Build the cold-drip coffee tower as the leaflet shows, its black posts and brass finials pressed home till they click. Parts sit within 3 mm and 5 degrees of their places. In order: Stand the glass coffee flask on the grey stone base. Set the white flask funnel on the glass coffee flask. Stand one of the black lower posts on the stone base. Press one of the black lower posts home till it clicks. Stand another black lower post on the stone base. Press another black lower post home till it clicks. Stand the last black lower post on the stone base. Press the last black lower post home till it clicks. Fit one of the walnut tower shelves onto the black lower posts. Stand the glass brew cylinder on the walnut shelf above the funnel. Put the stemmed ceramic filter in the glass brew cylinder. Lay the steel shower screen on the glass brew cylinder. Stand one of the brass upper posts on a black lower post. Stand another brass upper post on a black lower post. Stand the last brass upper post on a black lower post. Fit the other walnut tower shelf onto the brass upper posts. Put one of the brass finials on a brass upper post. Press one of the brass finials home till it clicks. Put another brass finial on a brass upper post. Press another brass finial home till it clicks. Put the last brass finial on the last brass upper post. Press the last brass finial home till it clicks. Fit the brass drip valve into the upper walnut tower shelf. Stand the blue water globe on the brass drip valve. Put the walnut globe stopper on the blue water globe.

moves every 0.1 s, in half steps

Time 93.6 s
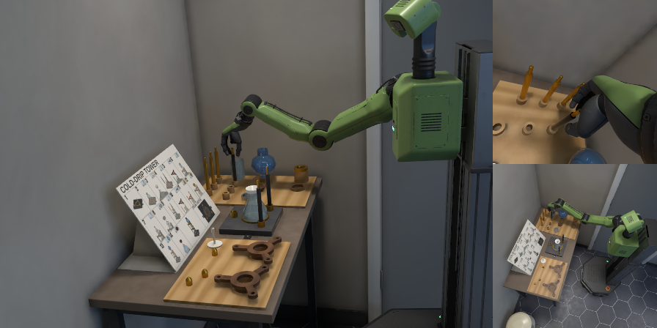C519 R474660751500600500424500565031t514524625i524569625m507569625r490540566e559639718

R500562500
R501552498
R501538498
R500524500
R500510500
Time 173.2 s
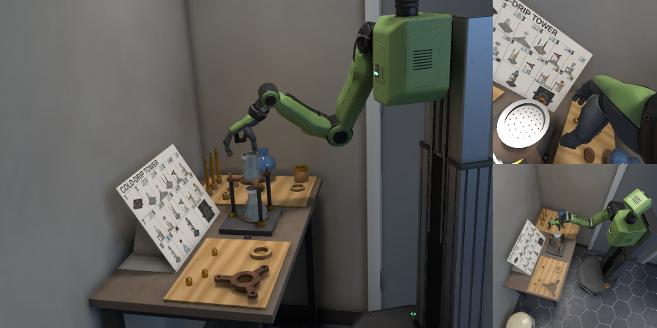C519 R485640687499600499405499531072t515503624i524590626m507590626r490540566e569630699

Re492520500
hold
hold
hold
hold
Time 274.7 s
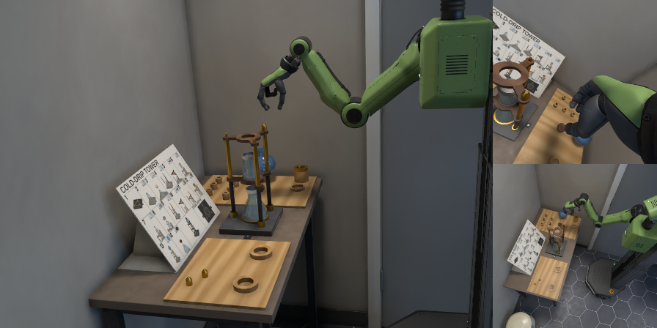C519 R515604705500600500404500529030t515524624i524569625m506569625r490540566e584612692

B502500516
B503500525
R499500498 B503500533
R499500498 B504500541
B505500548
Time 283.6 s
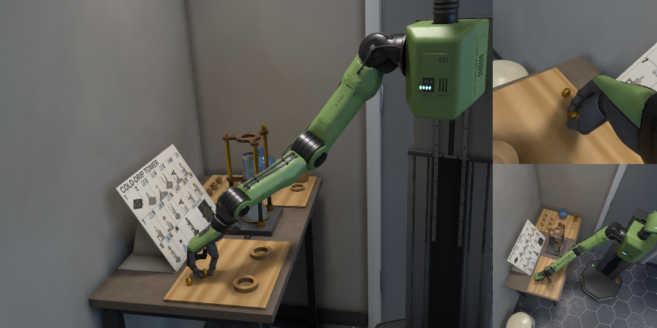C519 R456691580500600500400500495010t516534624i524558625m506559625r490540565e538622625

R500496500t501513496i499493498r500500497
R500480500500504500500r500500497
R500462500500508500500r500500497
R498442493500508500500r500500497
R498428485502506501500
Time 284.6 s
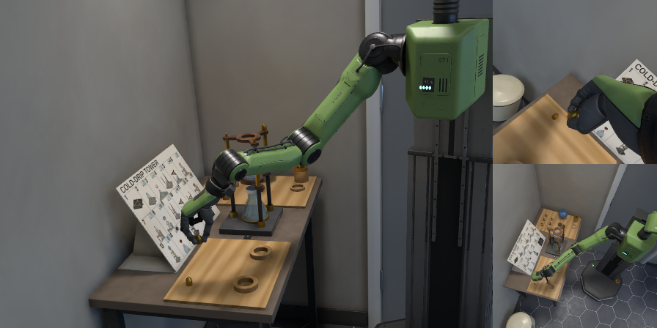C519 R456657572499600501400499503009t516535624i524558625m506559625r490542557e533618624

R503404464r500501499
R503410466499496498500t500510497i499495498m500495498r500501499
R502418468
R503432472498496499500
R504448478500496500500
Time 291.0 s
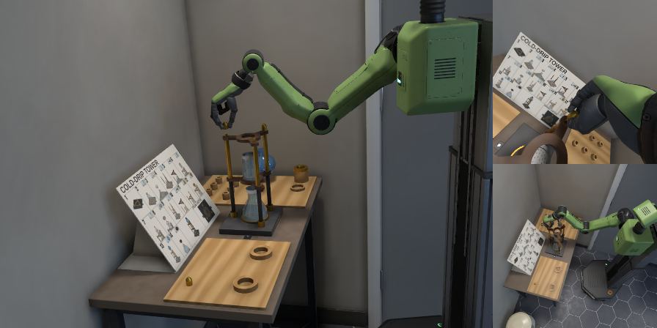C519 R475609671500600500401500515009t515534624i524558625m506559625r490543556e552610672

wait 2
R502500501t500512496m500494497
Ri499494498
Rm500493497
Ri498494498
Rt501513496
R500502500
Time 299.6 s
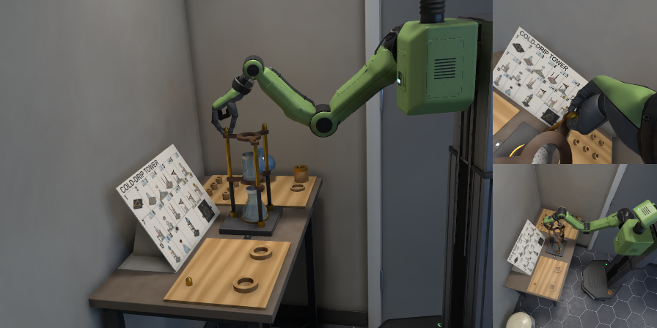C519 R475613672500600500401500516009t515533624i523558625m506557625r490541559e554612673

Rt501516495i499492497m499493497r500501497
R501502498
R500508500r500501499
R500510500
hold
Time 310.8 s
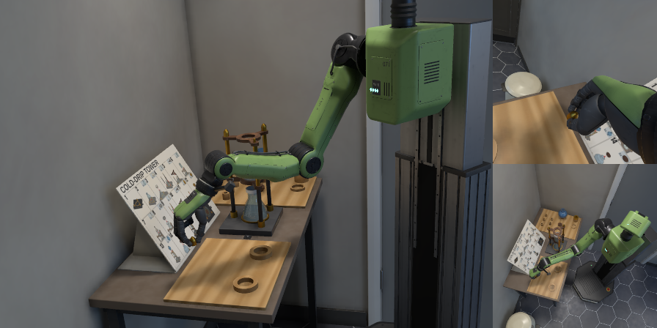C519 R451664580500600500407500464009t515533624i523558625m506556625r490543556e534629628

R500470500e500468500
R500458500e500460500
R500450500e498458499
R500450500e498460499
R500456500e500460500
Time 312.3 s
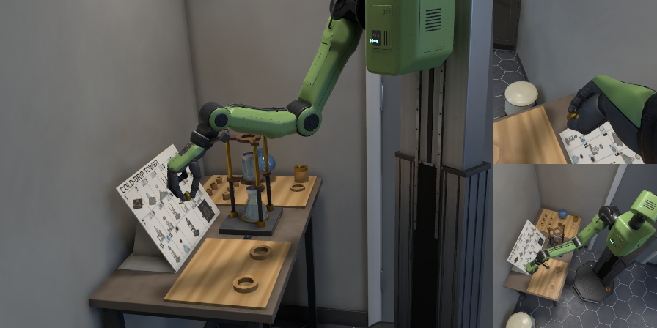C519 R451630580500600500407500464010t514533624i523558625m506557625r490543556e534596628

R500468500e502460501
R500480500e502468501
R500490500
hold
hold
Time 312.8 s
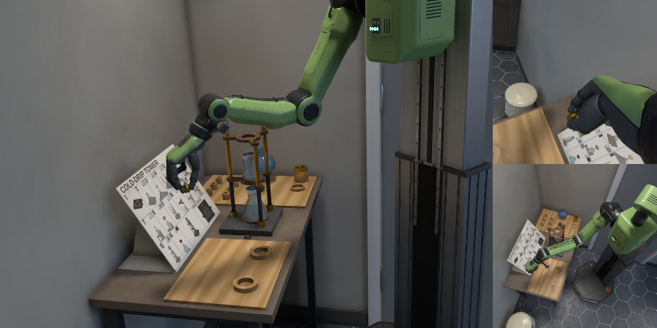C519 R451625580500600500407500464010t514533624i523558625m506557625r490543556e534590628

B496500498
B486500491
B471500482
B457501473
R510492509499500502500 B448502467
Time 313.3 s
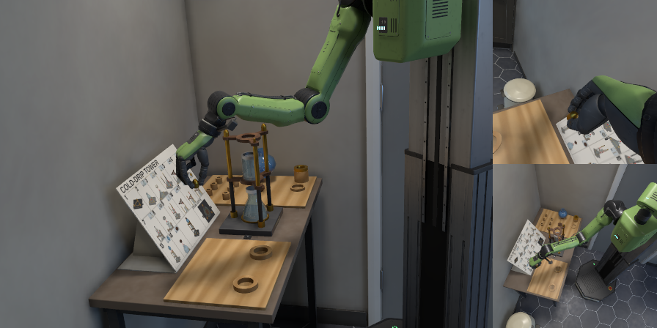C519 R458626593501600500405501468010t514533624i523558625m506557625r490543556e545590638

B444502465
B444502467
B450502470
B460501477
B473501486
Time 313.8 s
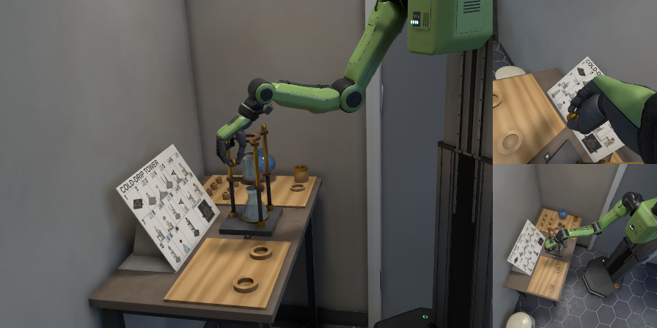C519 R483625625500600500402500479010t514533624i523558625m506557625r490543556e572590659

R495504495 B488500493
R493504496
hold
hold
hold
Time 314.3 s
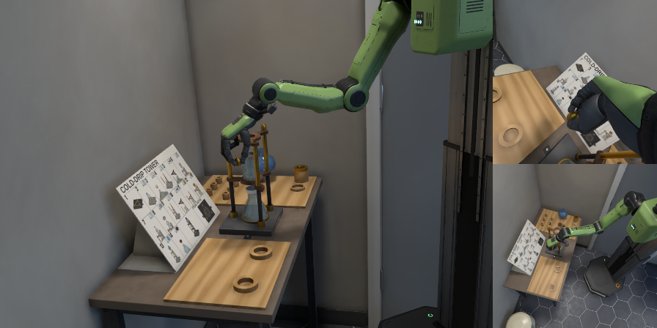C519 R484626628500600500402500481010t514533624i523558625m506557625r490543556e575590661

hold
hold
Rt500511496
hold
hold
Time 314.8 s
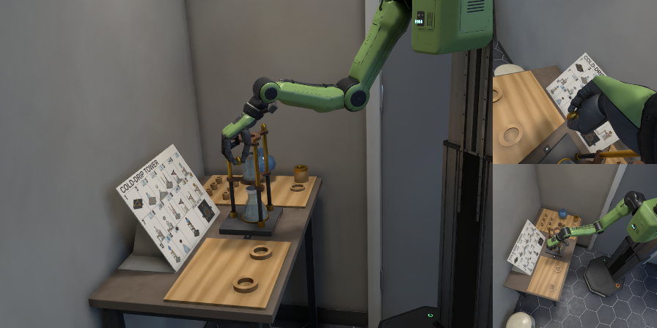C519 R485625628500600500402500481009t514533624i523558625m506557625r490543556e575590661

R510484511501502504500
R517466523500504506500
R524452535501508504500
R530442543500512500500
R536440551500516500500i499494498
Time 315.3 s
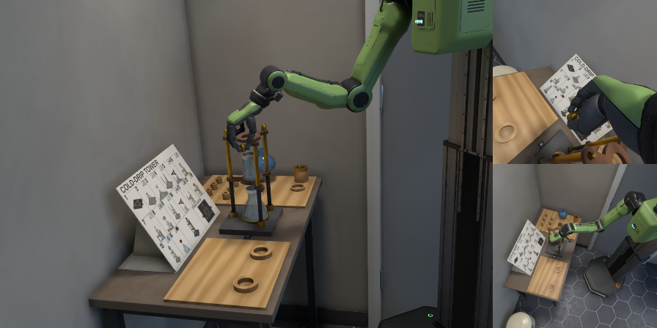C519 R489615635497600500401497486009t514533624i523558625m506557625r490543556e579592667

R539446554500520500500t500512496m500494497
R534472552499522498500t501514495i499493497m500493496
R524494548499520496500t501515495i499492497m500492496
R514504533502514494500t500512496i499494497m500493497
R506506518500510494500t500509497i499495498m499495498r500501500
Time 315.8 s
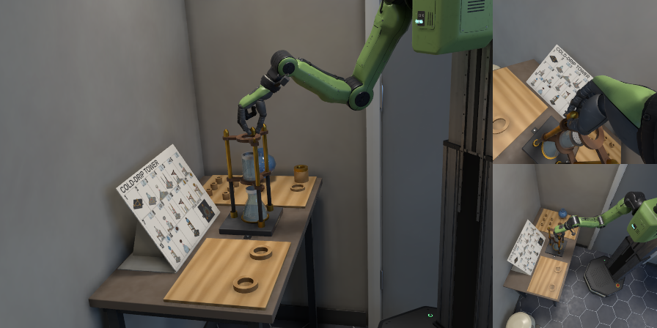C519 R497609648499600500400499504009t515533624i524558625m507557625r490543556e582593677

R502504509m499495498
R501502502501502498500
hold
hold
R500500500
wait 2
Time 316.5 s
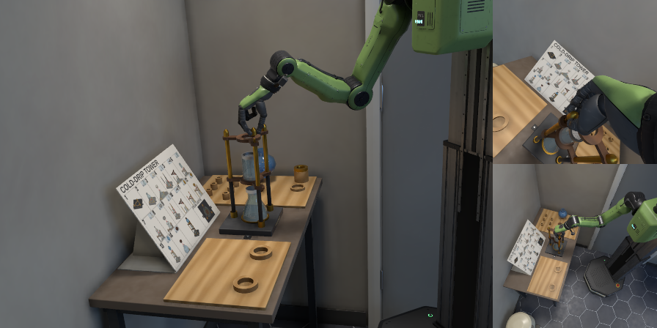C519 R498609649500600500400500507009t515533624i524558625m506557625r490543556e581593678

R500510500
R502518501500498500500
R502520501
R500516500
R500510500
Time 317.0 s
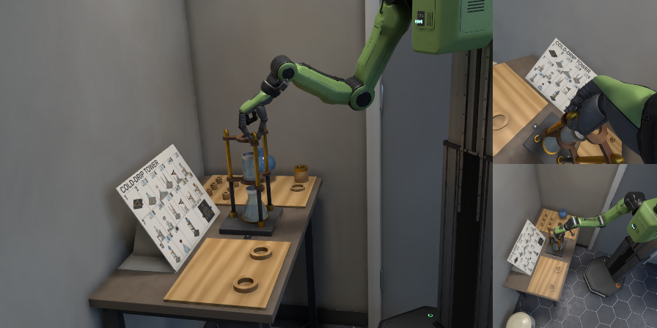C519 R498613649500600500400500506009t515533624i524558625m506557625r490543556e583593678

hold
hold
R501504498
R501510498500498500500
R502508501
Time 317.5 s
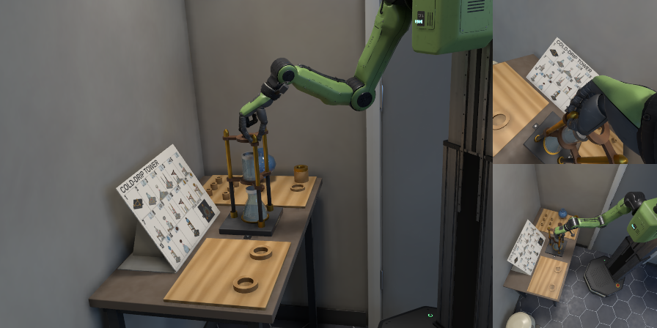C519 R498615649500600500400500505009t515533624i524558625m506557625r490543556e584594678

hold
Rt500511497i498494498m500494497
Rt501513496m500493497
Rt500511497i499495499m500494498
Rt500504499i500498499m500498499
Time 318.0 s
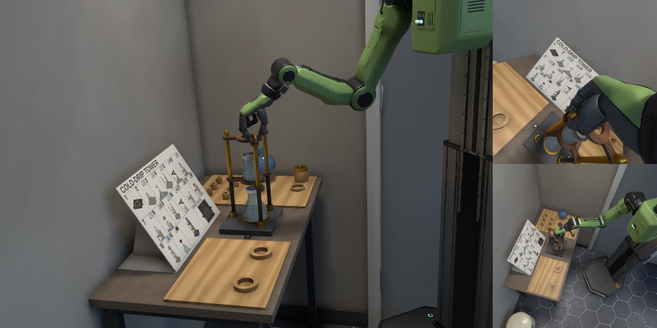C519 R498615649500600500400500505009t515533624i524558625m506556625r490543556e584594678

Rt500499500i500501500m500501500
Rt500498500i500502500m500503500
R500500500t500497500i500503500m500504500
R500486500500502500500t500496500i500504500m500504500
R502470501t500495500i500506500m500508500r500498504
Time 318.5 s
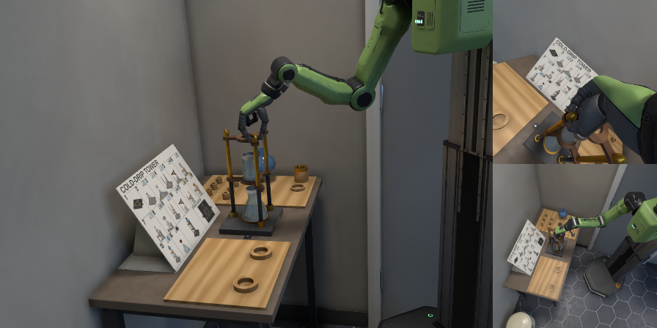C519 R498613649500600500400500506019t515528624i524562625m506561625r490543556e584594678

R512464503499504502500t500498500i500505500r500497506
R521468506500504500500t500499500i500504500r500497507
R523472506500504500500r500499505
R519476505r500500504
R510486503
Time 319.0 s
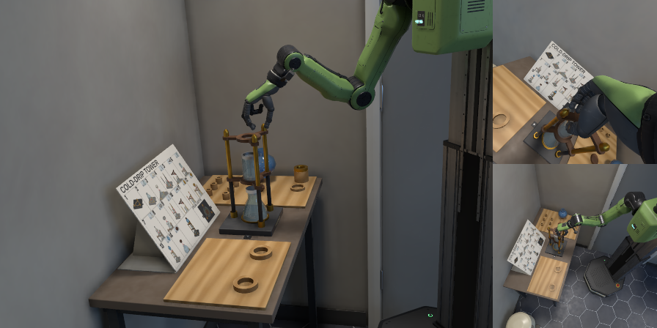C519 R503605651499600500400499509026t515526624i524567625m506567625r490540565e584593680

hold
hold
R500500500
R502502501
R502512501
R502524501
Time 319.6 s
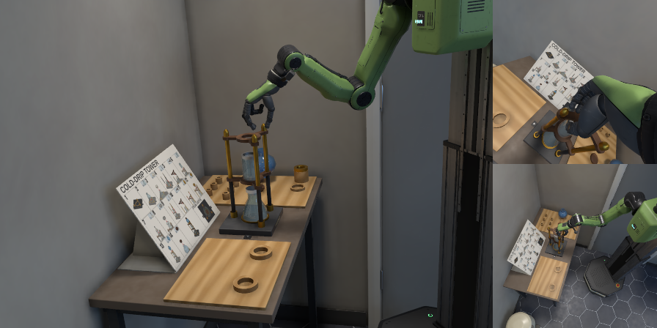C519 R503606651500600500400500508026t515526624i524567625m506567625r490540566e584593681

R498528499
R496528499500498500500
R496526501
R495532503i500503502
Ri500505503
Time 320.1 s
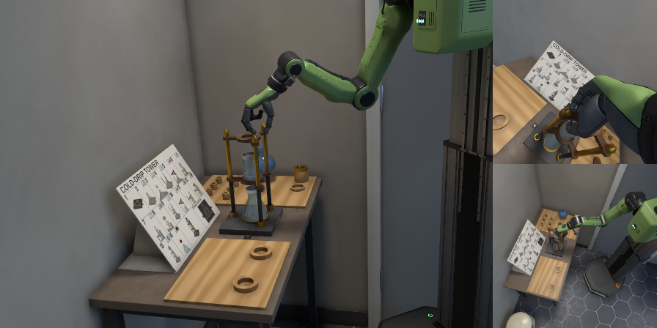C519 R502610650497600499400497507023t515526624i523562623m506567625r490540566e586594681

R499528504
R501528504502500492500i501510504
R501530504i501512504
Ri502513504
Ri502514504
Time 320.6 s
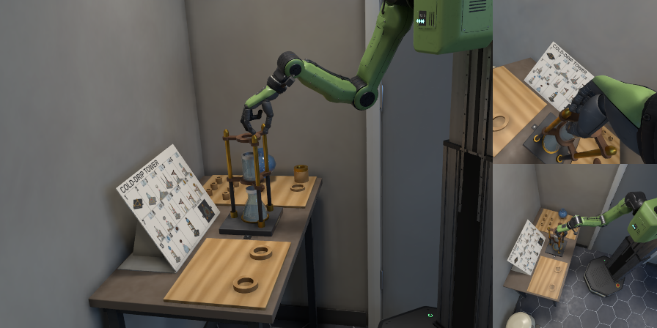C519 R501610650497600499400497507023t515526624i523562624m506567625r490540566e586594681

Ri502515504
R500520506502502492500i502514503
R500504506503504490500i502512502
R493498502
R486494496501500496500
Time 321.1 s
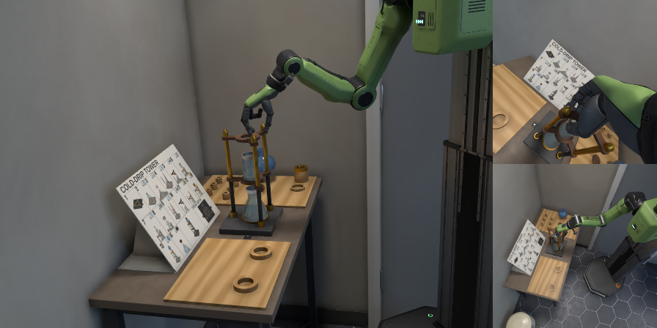C519 R501609651500600500400500509030t515526624i525576627m506567625r490540566e584594680

R486494492501498498500i499494499
R488502491500496500500i499491498
R489514493i499492498
R495526497500498500500
R498528499500498500500
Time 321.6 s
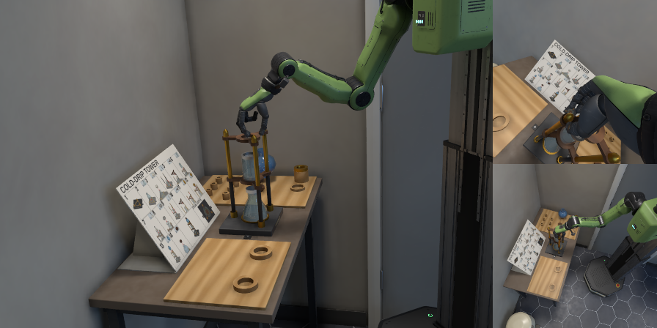C519 R498612649500600500400500506026t515526624i524568625m506567625r490540566e583593678

R500522500500498500500
R502514501
hold
hold
hold
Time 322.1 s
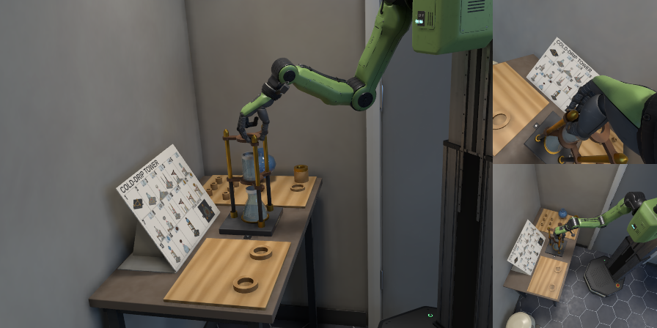C519 R498615649500600500400500505026t515526624i524568625m506567625r490540566e584594679

Rt500503500i500496500m500496500
hold
Ri500496500m500496500
Rt500503500i500496500m500496500
Ri500496500m500496500
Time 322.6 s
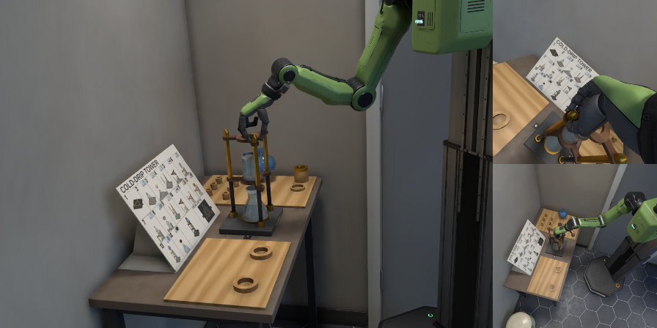C519 R498615649500600500400500505018t515530624i524563625m506562625r490540566e584594679

Rt500503500i500496500m500496500
Rt500503500i500495500m500496500
Ri500495500m500496500
Rt501500500i499500500m501500500
Rt501507498i499498499m500498499r500500499
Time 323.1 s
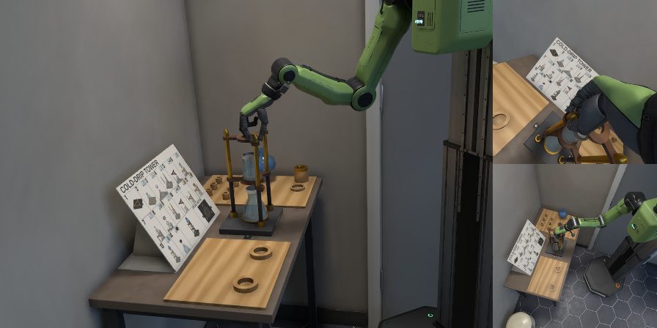C519 R498615649500600500400500505012t515531624i524558626m506558625r490540566e584594679

Rt502514496i499495498m500495497r500500497
Rt502517494i499492497m499493496
R500498500t501515495r500500497
R500492500t501515495i498491497m499492497r500500497
R501486498
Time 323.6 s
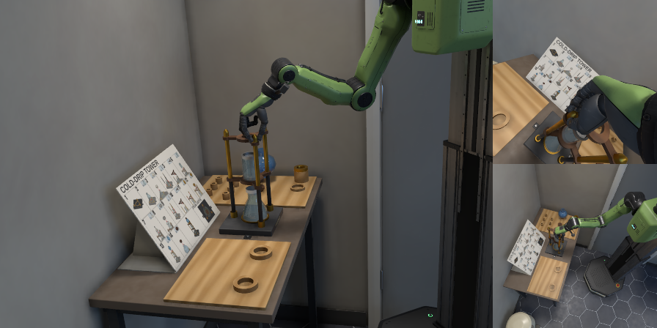C519 R498614649500600500400500505008t516534623i524558625m506557625r490540562e584594679

Rr500500497
Ri498492497
R501496498t501515495r500501497
hold
hold
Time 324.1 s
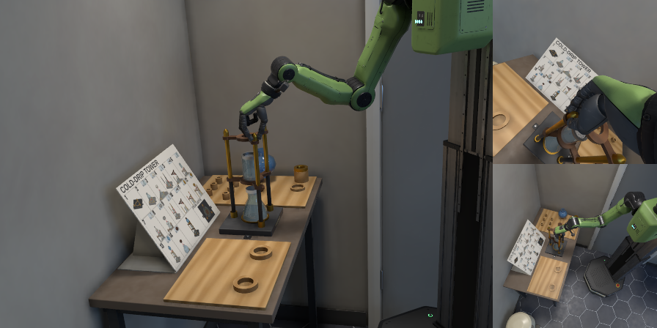C519 R498614649500600500400500505008t515534624i524558625m505557625r490541557e584594679

R501504498r500501499
R501510498500498500500
hold
R502502499
hold
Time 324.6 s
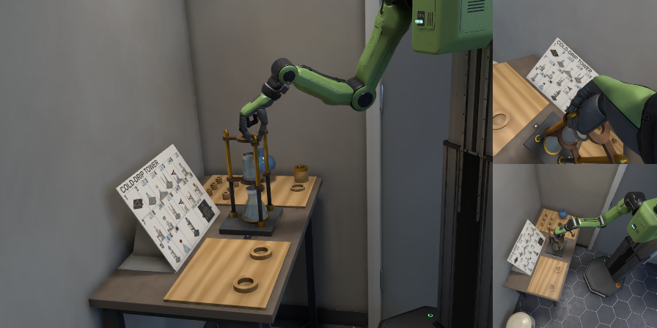C519 R498615649500600500400500505008t515534624i524557625m505557625r490542556e584594678

Rt500515495r500501499
Rt500510497i499495498m500495498
Rt500503499i500498499m500498499r500499500
Rt500499500i500501500m500501500r500499501
Rt500498500i500502500m500502500
R500496500t500497500i500503500m500504500
R500484500500502500500t500496500i500505500m500505500
R499470502t500492500i500510500m500510500r500499504
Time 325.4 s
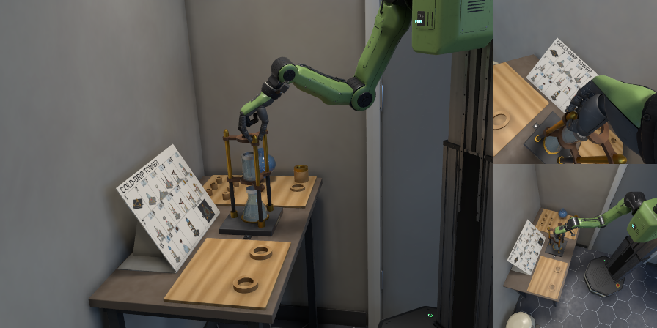C519 R498614649500600500400500505017t515530624i524562625m505562625r490542557e584594678

R503460505500504500500t500495500i500508500r500498506
R504458507500506500500m501505500r500498506
R508466508500506500500r500499505
R510476509500506500500
R507488506
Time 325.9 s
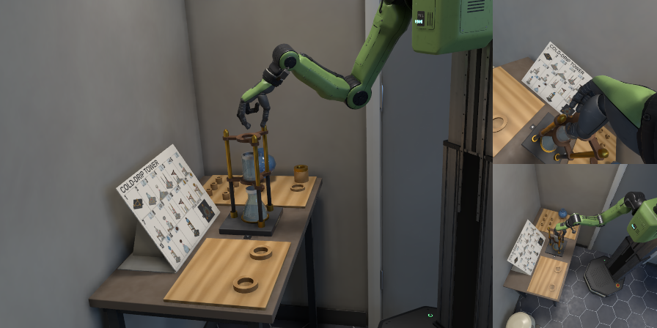C519 R500604651500600500401500510030t515525624i524570625m506569625r490540565e581592680

R501498502r500500501
hold
hold
B500500499
B501500493
B501500482
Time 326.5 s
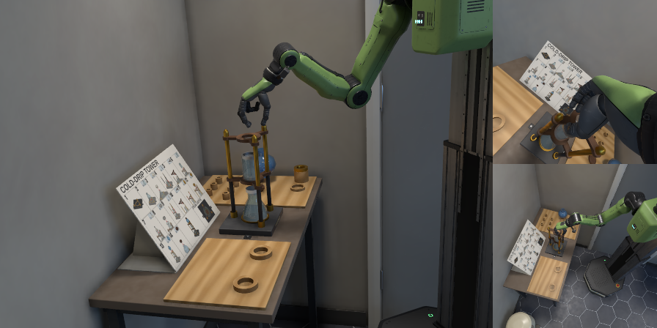C519 R500604653500600500401500512030t515525624i524570625m506569625r490540566e581592680

B502500468
R501500502 B503500457
B504500447
R501500502 B505500439
R501500502500502500500 B505500432
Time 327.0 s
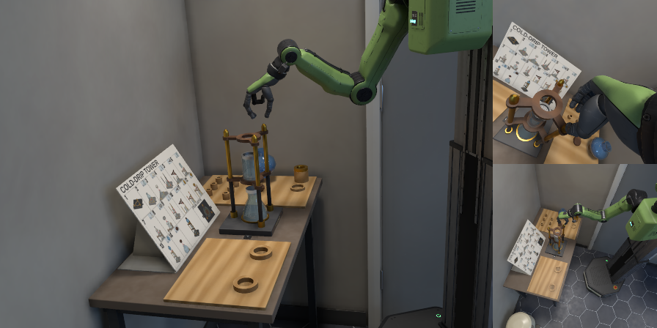C519 R504604681500600500405500531030t515525624i524570625m506569625r490540566e588592691

B505500428
B506500425
B506500424
B506500426
B505500429
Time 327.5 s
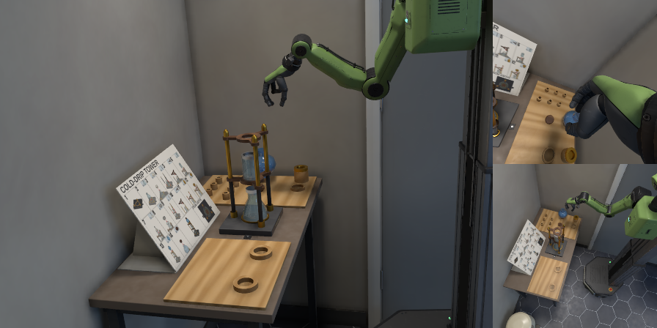C519 R520604720500600500418500557030t515525624i524570625m506569625r490540566e604592706

B505500435
B504500442
B504500452
R499498498 B503500462
B502500474
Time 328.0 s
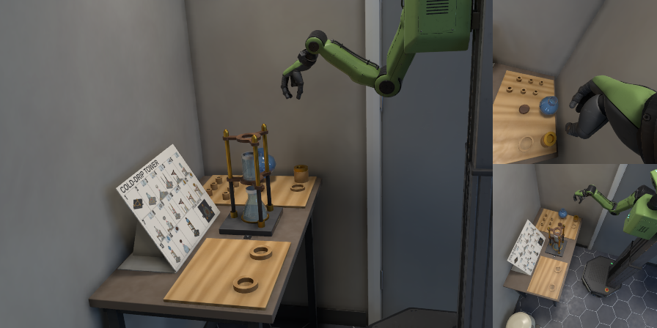C519 R537604742500600500430500571030t515525624i524570625m506569625r490540566e617592713

R498500499 B501500486
R499500498500498500500
hold
hold
hold
hold
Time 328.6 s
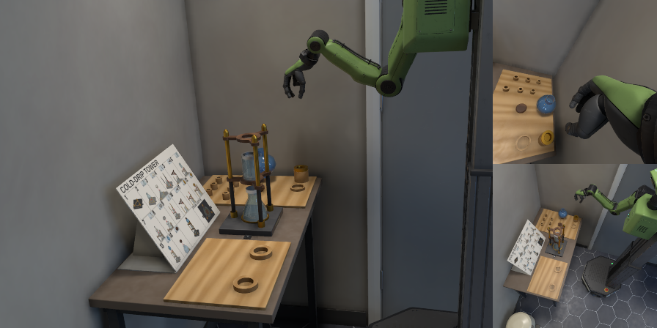C519 R538604743500600500431500572030t515525624i524570625m506569625r490540566e618592713

R501522504t500490500i500509500m500509500
R500546506t500482500i500517500m500518500
R499570510500498500500t500481500i500518500m500518500
R501588513500496500500
R502600515500496500500t500495500
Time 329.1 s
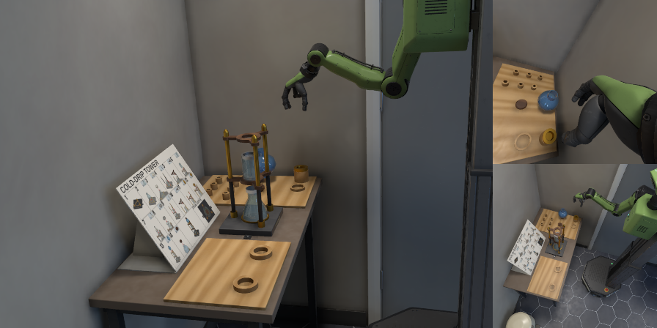C519 R538618745500600500429500571068t515506624i524589625m506588625r490540566e623594711

R502606515500496500500
R504608518499496502500
R504608518501496502500
R504606518500496500500
R506602518500496500500
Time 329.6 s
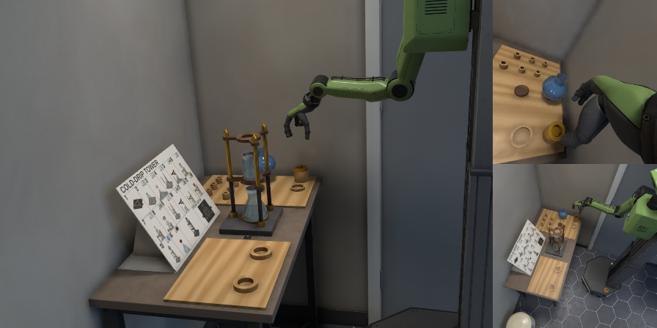C519 R539648750501600499427501568070t515504624i524590625m506589625r490540566e626595709

R505588520
R504572518
R502552515
R505536512
R502516507
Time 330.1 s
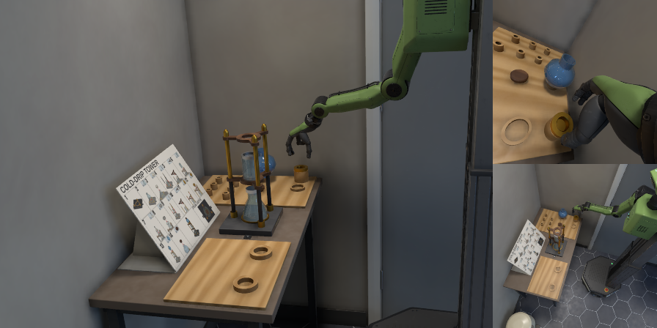C519 R540666754500600499426501567070t515504624i524590625m506589625r490540566e622595709

R501504502
hold
hold
R502518501500498500500
R501536502500496500500
R500544500500496500500
